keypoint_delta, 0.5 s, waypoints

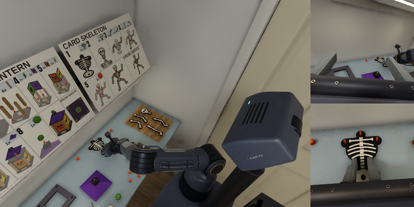R -219 1040 635, -63 69 36, 50 0 87, 21. L -214 807 203, -52 7 85, 85 -6 52, 110. Base. Camera 1053, 7 70 71, 100 -10 0

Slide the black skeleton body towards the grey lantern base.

R513490497509500511485500475 L500500500500500500500500500 B500500500
